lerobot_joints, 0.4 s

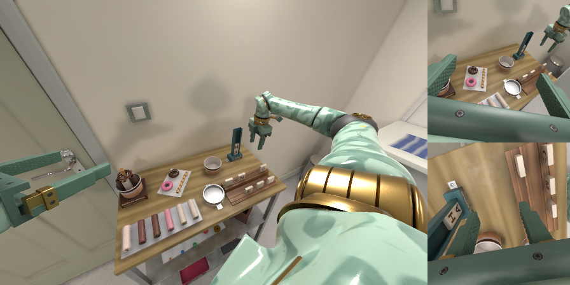R joints -19 84 21 86 -129 106 74, 344 -616 190, 0 0 -100, -91 40 -1, 54. L joints 70 33 -49 135 79 -73 -127, 396 -24 440, 43 -84 -34, -89 -46 3, 110. Torso joints 413. Base. Camera 102 -64 616, 56 -58 -59, -72 -69 0
{"right_j1.pos": -19.0, "right_j2.pos": 84.0, "right_j3.pos": 21.2, "right_j4.pos": 85.6, "right_j5.pos": -129.1, "right_j6.pos": 106.0, "right_j7.pos": 73.7, "right_grip.pos": 49, "left_j1.pos": 69.8, "left_j2.pos": 32.7, "left_j3.pos": -48.5, "left_j4.pos": 134.7, "left_j5.pos": 79.5, "left_j6.pos": -73.0, "left_j7.pos": -127.3, "left_grip.pos": 100, "t1.pos": 413.5, "forward.pos": 0.0, "left.pos": 0.0, "turn_left.pos": 0.0}

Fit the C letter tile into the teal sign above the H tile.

{"right_j1.pos": -36.9, "right_j2.pos": 72.1, "right_j3.pos": 40.3, "right_j4.pos": 94.3, "right_j5.pos": -138.9, "right_j6.pos": 108.8, "right_j7.pos": 23.9, "right_grip.pos": 49, "left_j1.pos": 69.8, "left_j2.pos": 32.6, "left_j3.pos": -48.6, "left_j4.pos": 134.6, "left_j5.pos": 79.4, "left_j6.pos": -73.0, "left_j7.pos": -127.3, "left_grip.pos": 100, "t1.pos": 413.7, "forward.pos": 0.1, "left.pos": 0.0, "turn_left.pos": 0.0}
